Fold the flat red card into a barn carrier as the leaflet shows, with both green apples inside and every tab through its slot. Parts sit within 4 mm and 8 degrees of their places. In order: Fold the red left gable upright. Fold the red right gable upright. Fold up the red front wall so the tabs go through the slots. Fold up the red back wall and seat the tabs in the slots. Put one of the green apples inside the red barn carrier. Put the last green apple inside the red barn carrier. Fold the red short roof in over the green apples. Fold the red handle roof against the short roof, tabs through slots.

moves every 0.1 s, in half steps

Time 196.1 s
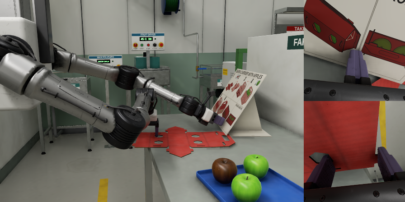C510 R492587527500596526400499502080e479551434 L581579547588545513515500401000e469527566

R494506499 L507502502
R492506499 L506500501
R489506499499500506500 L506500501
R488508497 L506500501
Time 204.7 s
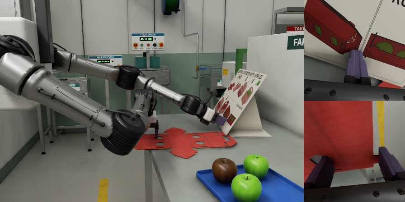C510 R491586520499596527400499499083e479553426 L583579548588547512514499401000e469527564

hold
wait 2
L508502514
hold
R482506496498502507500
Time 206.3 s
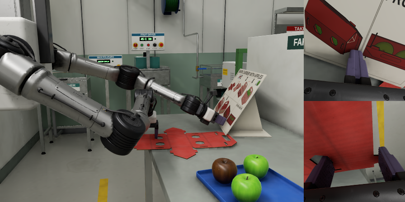C510 R491587519499596527400499499083e479553426 L583579548588547512514499401000e469527564

hold
hold
R482506494
R483506491498500507500 L507502512
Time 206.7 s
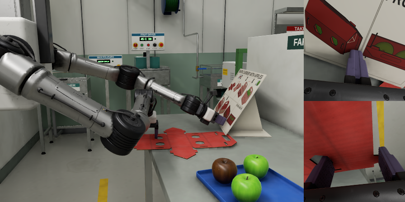C510 R491587519499596527400499499083e479553426 L583579548588547512514500401000e469527564

R483506488
R483506488
R482506486497502505500
R483506485497500505500 L508504514
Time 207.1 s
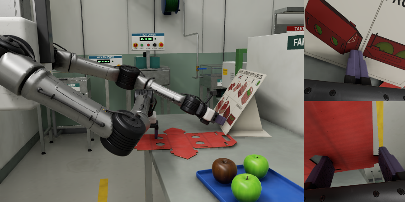C510 R491587518499596527400500497083e479553425 L583579548588547512514499401000e469527564

R483506485
R483506488496502508500
R483506488496502508500 L508502517
R482506486498500507500
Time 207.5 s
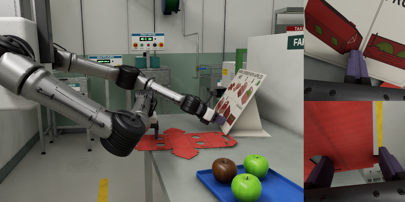C510 R491587517498596527400499495083e479553424 L583579548588547511513499401000e469527564

hold
hold
hold
hold
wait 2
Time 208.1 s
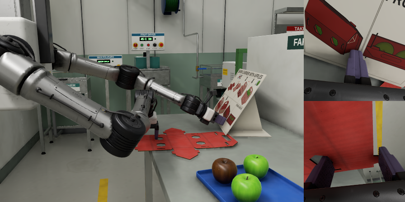C510 R491586516498596528400499495083e479553423 L583579549588547512514499401000e469527564

hold
L508504514
hold
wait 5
R482506494
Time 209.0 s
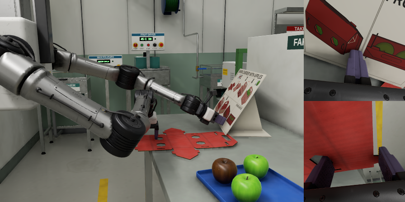C510 R491587516498596527400499495083e479553423 L583579549588547512514499401000e469527564

R483506491
R483506488
R482506486495500507500 L508504514
R482506486
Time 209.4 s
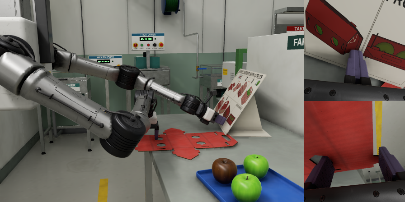C510 R491587515498596527400499493083e479553422 L583579549588547512514499401000e469527564

R482506486
R482506486498502507500
R482506486
R482506486
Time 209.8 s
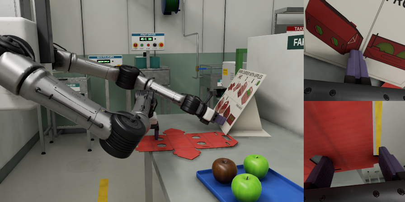C510 R491587514498596527400500492083e479553421 L583579549588547512514499401000e469527564

R482506486496502508500 L508504517
hold
hold
hold
hold
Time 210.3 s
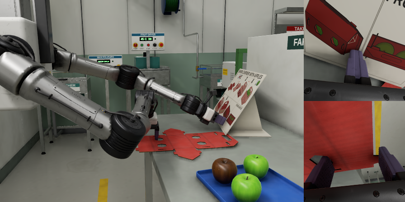C510 R491586513497596527400499492083e479553420 L583579549588547511513499401000e469527565

hold
hold
hold
hold
L508504514
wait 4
R481506489497502505500
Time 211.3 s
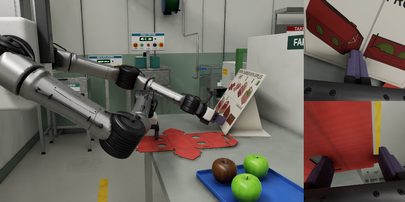C510 R491587513497596527400499492083e479553420 L583579549588547512514499401000e469527565

R483506488 L508504514
R483506485498500507500
R483506485
R483506485495502507500
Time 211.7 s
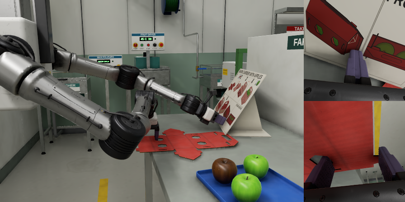C510 R491587512497596528401500490083e479553419 L583579549588547512514499401000e469527564

R483506485495502507500
R483506485 L508504517
R483506485496500508500
R483506485
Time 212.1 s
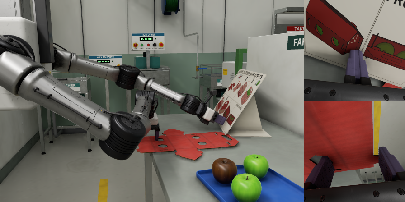C510 R491587511496596527401500488083e480552418 L583579549588547511513499401000e469527565

R483506485
hold
hold
R483506491
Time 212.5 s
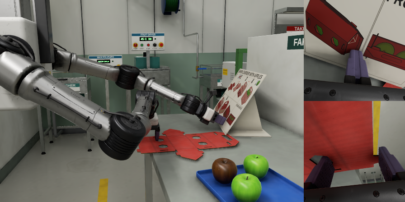C510 R491586510496596527401499488083e480552417 L583579549588547511513499401000e469527565

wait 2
R484506492497502505500
hold
R482506494
hold
R482506494
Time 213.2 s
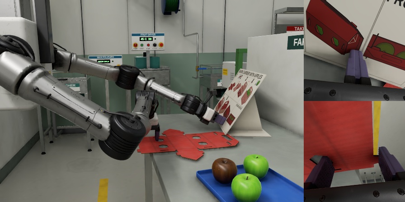C510 R491586510496596527401500487083e480552417 L583579550588547512514499401000e469527565

hold
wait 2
R483506491
R483506488498502507500 L507506515
R483506485
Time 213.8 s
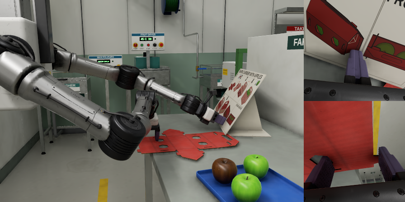C510 R491586509496596527401500487083e480552416 L583579550588547511513499401000e469527565

R483506485496500508500
R484506482 L508504517
R484506482495502507500
R484506482495502507500
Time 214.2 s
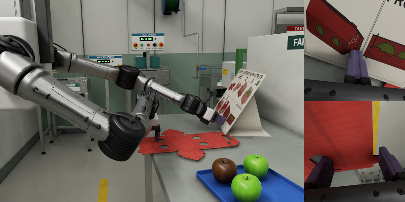C510 R492586508495596527401500485083e480552415 L583579550588547511513499401000e469527565

R483506485
R483506485495502507500 L508506519
R482506484
R483506485498502507500
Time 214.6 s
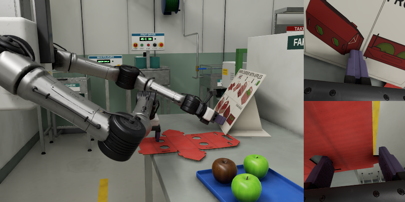C510 R492586507495596526401500483083e480552414 L583579550588547511513499401000e469527565

hold
hold
hold
hold
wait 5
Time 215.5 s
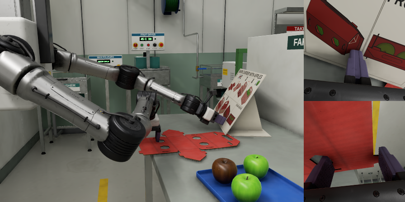C510 R492586506495596527401500483083e480552413 L583579550588547511513499401000e469527565

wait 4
R483506491
R483506488495502507500
R483506485495500507500
R483506485
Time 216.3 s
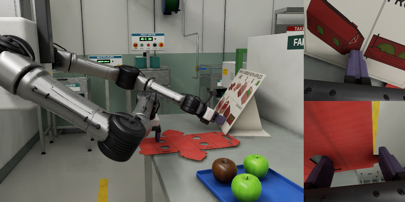C510 R492586506495596526402500482083e480552413 L583579550588547511513499401000e469527565

R485506484498502507500
R485506484498502507500 L508506517
R485506484495502507500
R486506483495502507500
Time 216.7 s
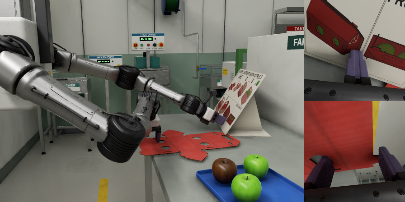C510 R492586504494596527402500480083e480552412 L583579550588547511513499401000e469527565

R485506481495502507500 L508504519
R485506481495502507500
hold
hold
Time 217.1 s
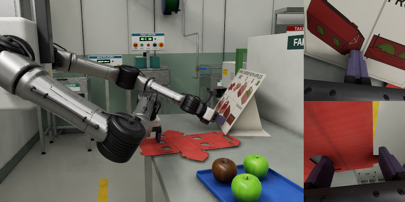C510 R492586503494596527402500479083e480551411 L583579550588547511513499401000e469527565

hold
R484506490
hold
hold
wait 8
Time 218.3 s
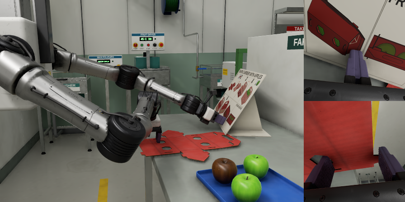C510 R493586503494596526402500479083e480551411 L583579550588547511513499401000e469527565

hold
hold
L507506515
hold
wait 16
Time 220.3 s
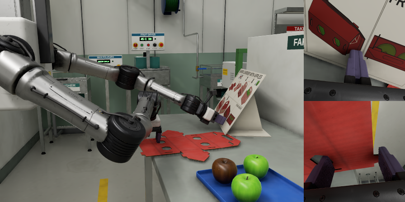C510 R493586503494596526402499480083e480551410 L583579551588546512514499401000e469527564

hold
hold
hold
hold
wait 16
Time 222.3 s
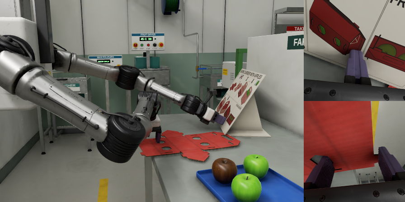C510 R492586503494596526402499480082e480551410 L583579551588546512514499401000e469527564

hold
hold
hold
hold
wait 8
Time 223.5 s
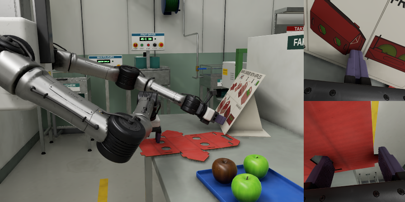C510 R492586503494596526402499480082e480551410 L583579551588546512514499401000e469527564

hold
R488506494 L502502509
R490506497498500504500 L498500507
R493506501498498504500 L494500505
R496506501498498501500 L490500500
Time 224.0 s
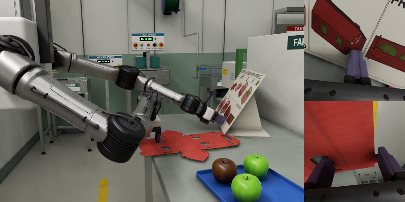C510 R492587503493597525402499479080e480551411 L583579551588546513514500401000e469527565

R498506501500498500500 L488502484502504499500
R501506504 L490502465502508499500
R502506506500496500500 L492500451500514500500
R503506508 L494500441500516500500
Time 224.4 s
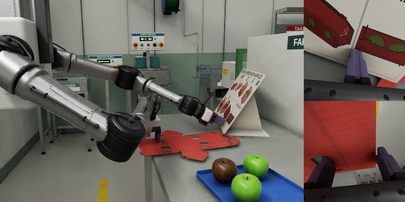C510 R492587503494597525402500478079e480551412 L581579546589545510511500401000e468527566

L494500441500518500500
L493502437500518500500
L492502438500518500500
L493502439500516500500
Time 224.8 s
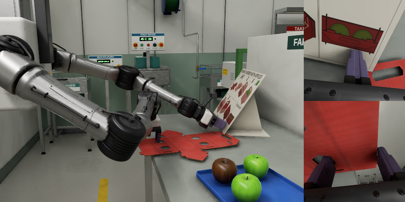C510 R493587503495597524403500478079e480551412 L579579533589545498498500400000e469527564

L497502461500512500500
L504502482
L503502498500502500500
hold
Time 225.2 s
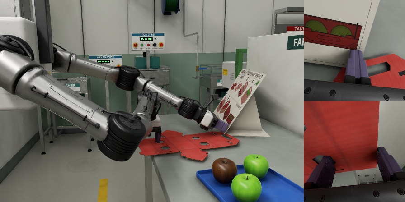C510 R493587503495597524403500478079e480551412 L579580525589545492491500400000e470527561

L500500503
hold
hold
hold
